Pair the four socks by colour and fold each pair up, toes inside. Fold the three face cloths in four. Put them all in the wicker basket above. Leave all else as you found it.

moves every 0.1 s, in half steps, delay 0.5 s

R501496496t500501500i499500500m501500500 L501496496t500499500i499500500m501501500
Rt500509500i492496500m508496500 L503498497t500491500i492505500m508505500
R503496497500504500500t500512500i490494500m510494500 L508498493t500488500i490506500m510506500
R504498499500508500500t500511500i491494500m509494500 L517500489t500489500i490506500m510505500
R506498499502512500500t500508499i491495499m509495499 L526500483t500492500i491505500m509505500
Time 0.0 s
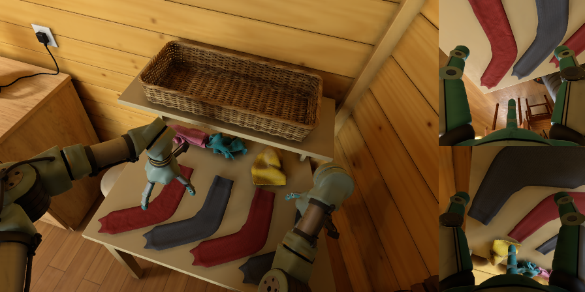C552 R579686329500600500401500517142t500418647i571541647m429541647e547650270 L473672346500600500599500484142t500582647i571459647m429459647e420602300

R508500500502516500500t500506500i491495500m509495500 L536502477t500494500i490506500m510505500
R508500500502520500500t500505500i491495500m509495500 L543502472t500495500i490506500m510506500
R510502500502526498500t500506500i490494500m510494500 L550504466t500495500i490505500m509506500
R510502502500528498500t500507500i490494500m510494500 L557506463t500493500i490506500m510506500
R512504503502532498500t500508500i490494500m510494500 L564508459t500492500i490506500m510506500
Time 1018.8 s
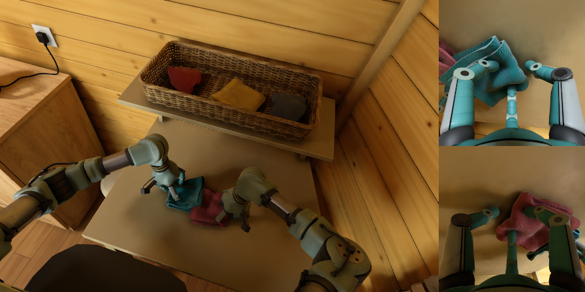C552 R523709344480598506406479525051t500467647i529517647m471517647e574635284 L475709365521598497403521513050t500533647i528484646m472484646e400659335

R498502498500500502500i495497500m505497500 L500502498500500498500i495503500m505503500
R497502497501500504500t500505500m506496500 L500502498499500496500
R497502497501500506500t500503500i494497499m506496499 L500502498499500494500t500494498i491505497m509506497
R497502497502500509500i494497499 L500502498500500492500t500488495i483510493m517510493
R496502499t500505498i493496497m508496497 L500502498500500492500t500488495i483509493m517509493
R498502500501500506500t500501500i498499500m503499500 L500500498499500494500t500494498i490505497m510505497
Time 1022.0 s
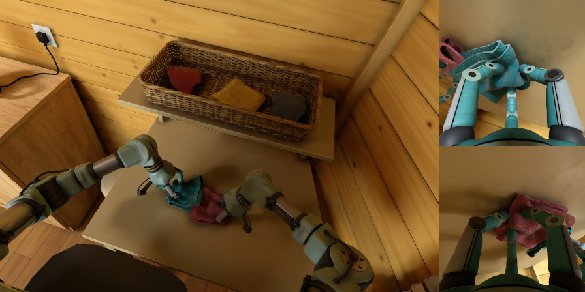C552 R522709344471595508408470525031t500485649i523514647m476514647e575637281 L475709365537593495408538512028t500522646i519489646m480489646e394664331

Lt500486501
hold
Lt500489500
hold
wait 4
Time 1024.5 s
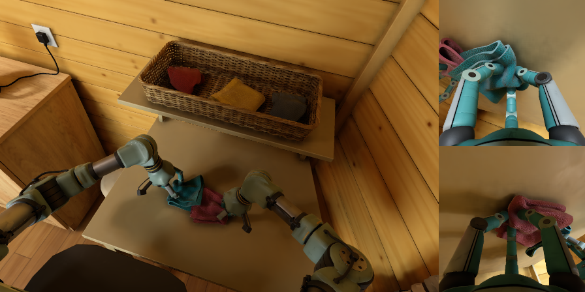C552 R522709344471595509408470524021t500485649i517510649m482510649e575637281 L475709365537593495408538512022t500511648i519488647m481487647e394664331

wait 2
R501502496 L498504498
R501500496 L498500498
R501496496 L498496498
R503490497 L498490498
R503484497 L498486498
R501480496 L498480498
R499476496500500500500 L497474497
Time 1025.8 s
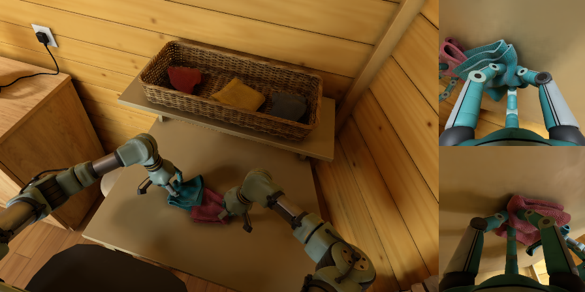C552 R523707344471595508408470525019t500485649i517509649m484508649e576636281 L476708365537593495408538512018t500512648i516491649m482491649e394664332

R494458490501500506500 L492458490
R494458490503500507500 L492458488
R494458490503500507500 L492460488
R494462490503500507500 L492462490
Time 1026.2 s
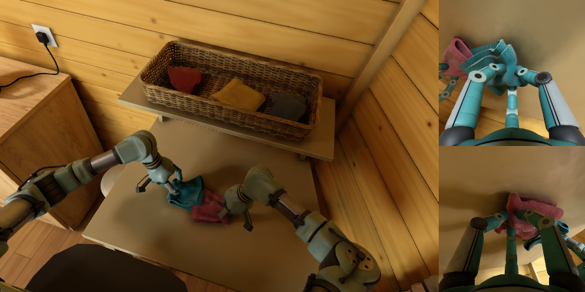C552 R522703344471595508408470525018t500485649i516509649m484508649e577634281 L475703364537593495408537512018t500512648i516491649m482491649e393662333

R493466492 L494466490
R495474495501500504500 L493474492
R495482495 L495480495
hold
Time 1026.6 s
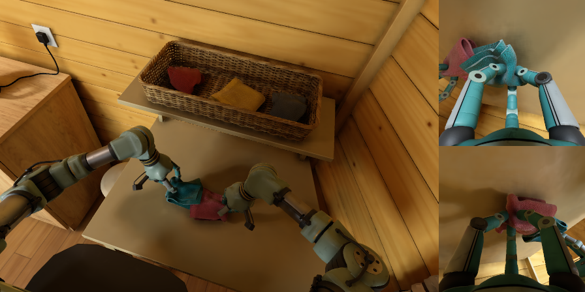C552 R521697342467594509409466524018t500485649i516509649m484508649e579631279 L474697363537593495408537512018t500512648i516491649m483491649e391658335

R498494498
L498496498
hold
hold
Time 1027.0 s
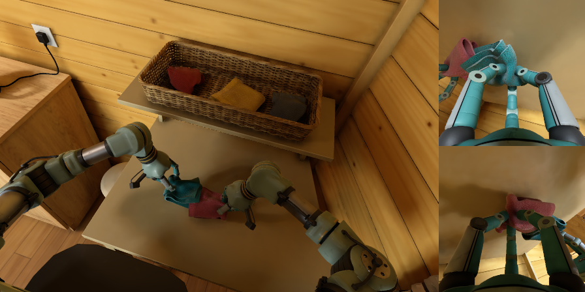C552 R521692342465593510410463524018t500485649i516509649m484508649e581629278 L474692362537593495408537512018t500512648i516491649m483491649e389655337

R497494495 L497494497
R495488495 L495490495
R493480492 L491480492
R490472492 L490472492
R486464487 L486464489e490486506
R485458486 L485458486
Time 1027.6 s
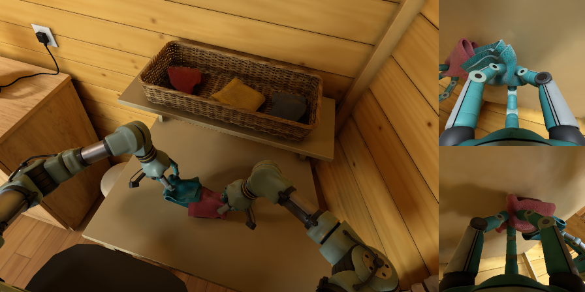C552 R520691341464593510410463524018t500485649i516508649m485508649e581628277 L473691361537593495408537512018t500512648i516491649m483491649e389654337

R483454484 L483454486
R481450484 L481450486
R481448484 L479448485
R481448484 L479448483
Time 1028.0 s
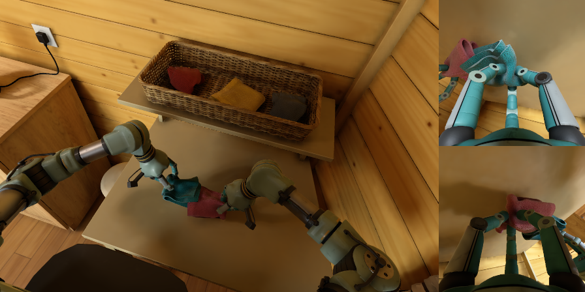C552 R520689341464593510410463524018t500485649i516508649m485508649e581627277 L472689361537593495408537512018t500512648i516491649m483491649e388653338

R481450484 L479450483
R483452484 L483452484
R485456486 L485456486
R486462487 L486462489
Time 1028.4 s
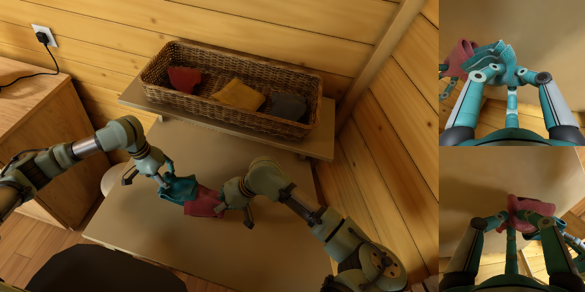C552 R517682339464593510410463524018t500485649i516508649m485508649e582623277 L470682359537593495408537512018t500512648i516491649m483491649e385649339

R490472490 L488472491
R491480492 L491480492
L495488495
R497492497
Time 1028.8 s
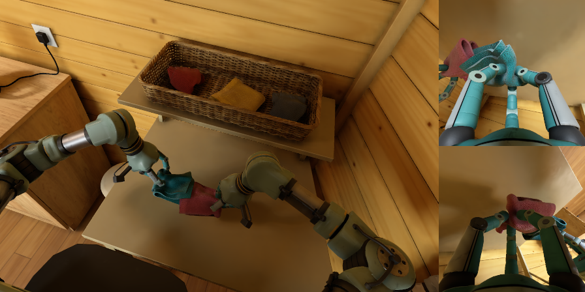C552 R514674336464593510410463524018t500485649i516508649m485508649e583618278 L467674356537593495408537512018t500512648i516491649m483491649e381644341

hold
hold
hold
R498496498 L498494498
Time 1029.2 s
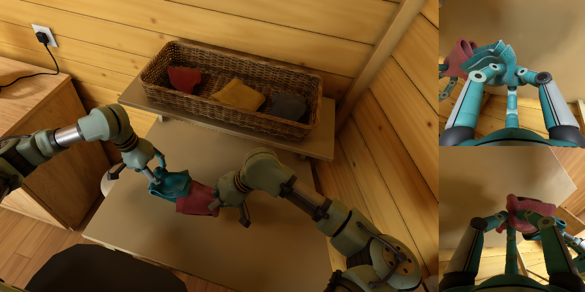C552 R513669335464593510410463524018t500485649i516508649m485508649e583615278 L465669355537593495408537512018t500512648i516491649m483491649e379640342

R498488498e497492503 L498486498e505500497
R498476498e497480503 L498474498e505486497
R498458498e497462503 L498460498e505470497
R498444498e497450503 L498444498e504450501
R498432498e499440504 L498432498e503438503
R500428498e499436504 L498426498e503432505
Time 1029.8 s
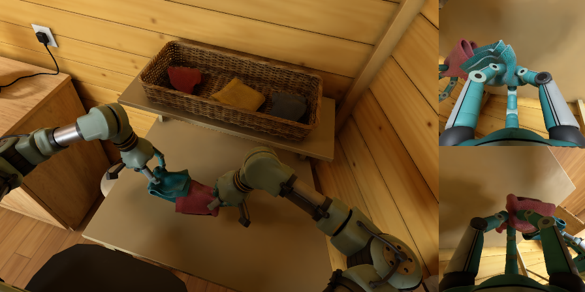C552 R512668335464593510410463524018t500485649i516508649m485508649e583615278 L465669355537593495408537512018t500512648i516491649m483491649e379639343

R500432498e499438504 L498432498e503438503
R500440498e497446503 L498442498e502446500
R500444498e497448503 L498446498e502450498
R498444498e497448503 L500444498e502448498
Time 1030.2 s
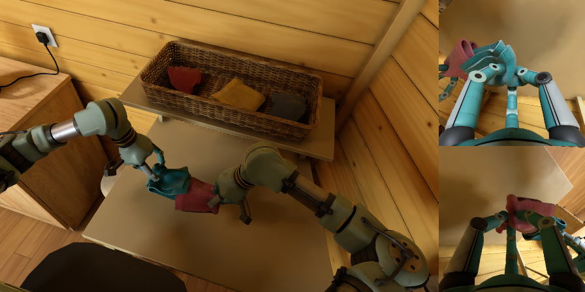C552 R512663335464593510410463524018t500485649i516508649m485508649e583609279 L465663355537593495408538512018t500512648i516491649m483491649e379635342

R498440498e497444503 L500440498e502444500
R498440498e497446503 L500440498e504444501
R498444498e497448503 L498444498e502448500
R498448498e497450503 L498446498e502452498
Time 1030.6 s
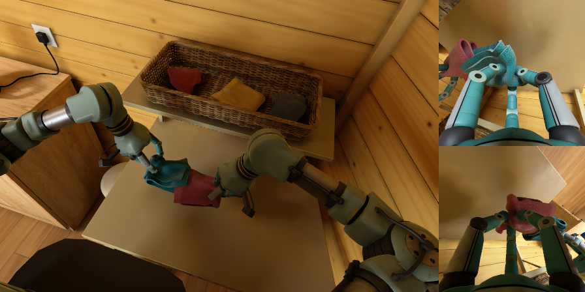C552 R512652335464593510410463524018t500485649i516508649m485508649e583599279 L465652355537593495408537512018t500512648i516491649m483491649e379624343

R498446498e497448503 L498444498e502450498
R498442498e497446503 L498442498e502446498
R498444498e497448503 L498446498e502448498
R498456498e497456503 L498458498e503460497
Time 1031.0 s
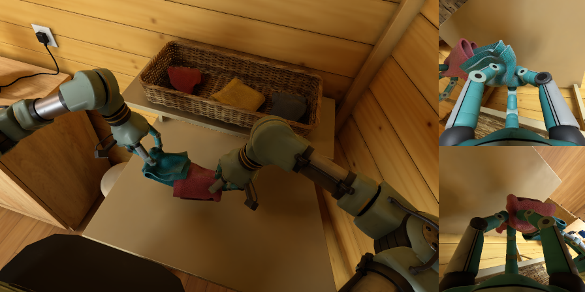C552 R512643335464593510410463524018t500485649i516508649m485508649e583589279 L465643355537593495408538512018t500512648i516491649m483491649e379614343

R498472498 L498474498e503476497
hold
hold
hold
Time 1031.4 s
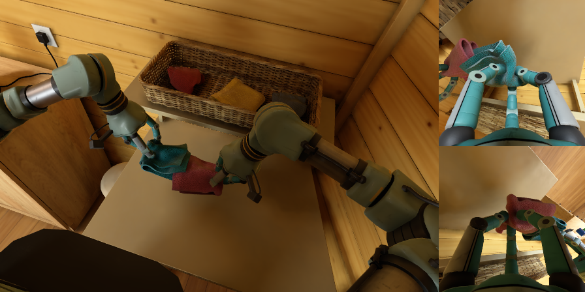C552 R512634335464593510410463524018t500485649i516508649m485508649e583580279 L465634355537593495408538512018t500512648i516491649m483491649e380606343

hold
hold
hold
R498490498 L498488498
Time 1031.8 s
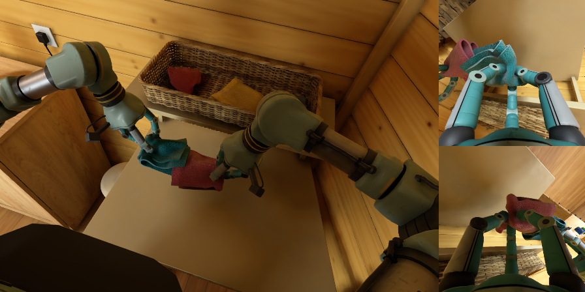C552 R512628335464593510410463524018t500485649i516508649m485508649e583574278 L465629355537593495408537512018t500512648i516491649m483491649e379600342

R498484498 L498482498
R500470498 L498470500502500498500
R498458498502500500500 L496458499
R498446500504500499500 L496446499504500499500
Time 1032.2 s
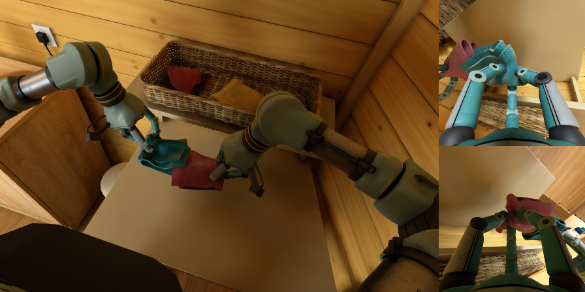C552 R512629335464593510410463524018t500485649i516508649m485508649e583574279 L465629355537593495408538512018t500512648i516491649m483491649e379600342

R498440500 L497438497504500499500
R500434500504500499500 L498434498504500499500
R500432500504500499500 L498430500504498499500
R500432500504500499500 L498430502504500499500
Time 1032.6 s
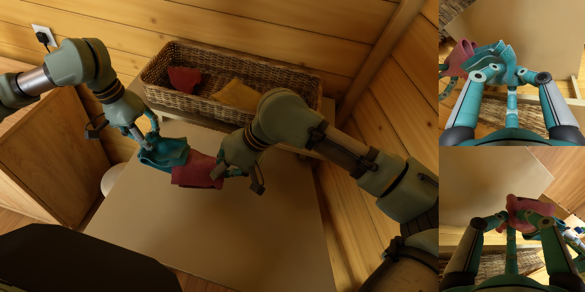C552 R512626335464593510410463524018t500485649i516508649m485508649e583573279 L465626355537593495408538512018t500512648i516491649m483491649e379599343

R498432502504500499500 L498432502504498499500e506458511
R499434504504500499500 L497434503504500499500
R501432506504502499500 L499432504505498497500
R502430509507502497500 L502430511507500497500
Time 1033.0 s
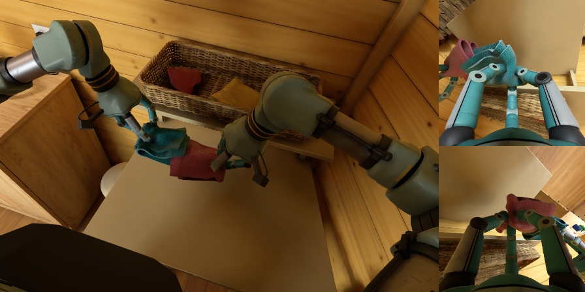C552 R512617335464593512410463523018t500485649i516509649m485507649e583568279 L464617355538592498408538513018t500512648i516491649m483491649e379592345

R503428513507502497500 L503428513507498497500
R504430517509500498500 L504430517509498498500
R506434522507502497500 L506434520509498498500
R507446524509502498500 L508444522509498498500
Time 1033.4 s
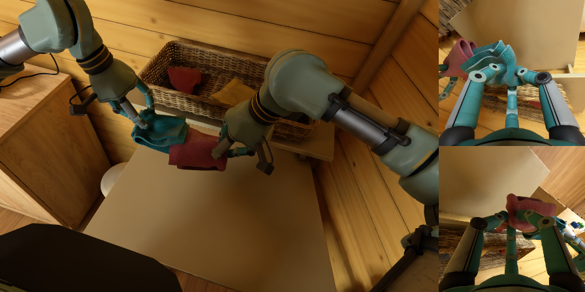C552 R512606336465593515410463522018t500485649i516509649m485507649e583561279 L464606356539592500409538513017t500512648i516491649m483491649e379584347

R507456524507502497500 L507456524509500498500
R509470526507502497500 L509470526507498497500e522496505
R512478531507502497500 L512478529509498498500
R517484536507502497500 L517486534509498498500
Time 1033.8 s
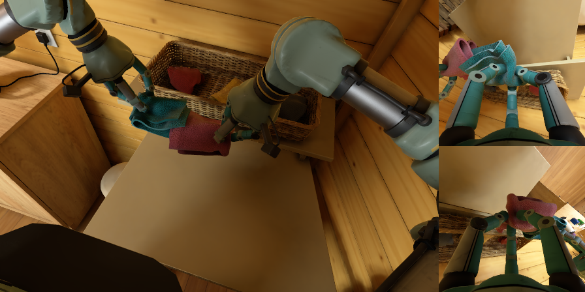C552 R513595339466592519410463522018t500485649i516509649m485507649e582554279 L465595359540592504409539514017t500512648i516491649m483491649e380575349

R522488540507500497500 L521488537
R526490542507500497500 L524490542508498500500
R527490547507502497500 L527490545508498500500
R528492549507502495500 L529490547509498498500
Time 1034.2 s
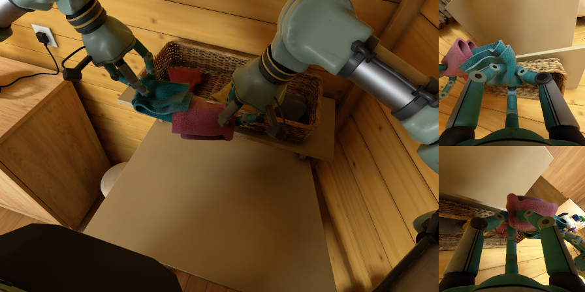C552 R515588343468592522409463521017t500485649i516509649m485507649e580550280 L467588363541591508409540515017t500512648i516491649m483491649e382570349

R530492549507502495500 L531492548509498498500
R532494550507502495500 L531492548509498498500
R532494550507502497500 L531494548
R531494548 L531494548506498499500e551508503
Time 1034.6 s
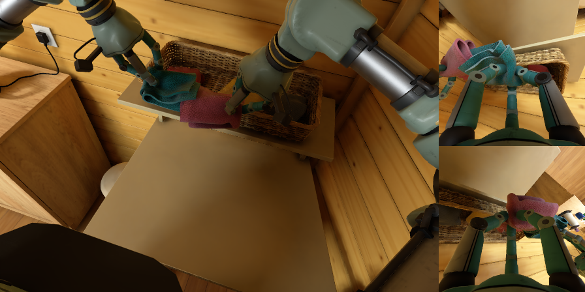C552 R518587351469592526409464520017t500485649i516508649m485507649e579550282 L470587370541590512409539516017t500512648i516491649m483491649e387570350

R529494545504500499500 L529494545506498499500e555512502
R529496545504500499500 L528496543507498497500e551514501
R529498545507500497500 L528496541507500497500
R529500545 L530500543507500497500
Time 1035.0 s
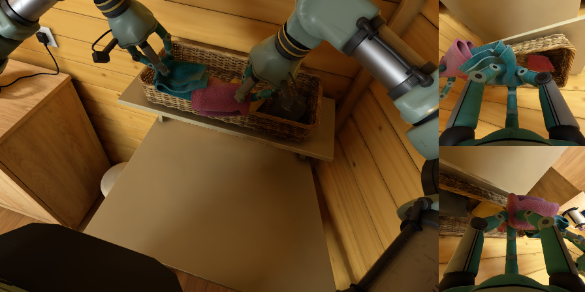C552 R524586359472591529408465520017t500485649i516508648m485507649e577551284 L476586379542589517410539517017t500512648i516491649m483491649e393570351

R531502546504502499500 L529502545
R531502548504502499500 L531502546504498499500
R533502548 L531502546504498499500
R531502548504502499500 L531502546507498497500
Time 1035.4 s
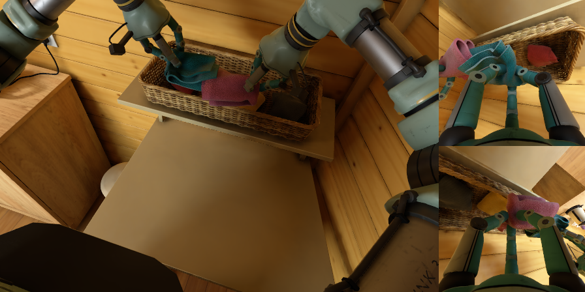C552 R529586368472591531408465519017t500485649i516508648m485507649e575552287 L481585387542588519410539517017t500512648i515491649m483491649e401571352

R531502546 L530502543
R528504541504500499500 L528504541
R525504538 L525502536504498499500
R521502533 L522502531504498499500
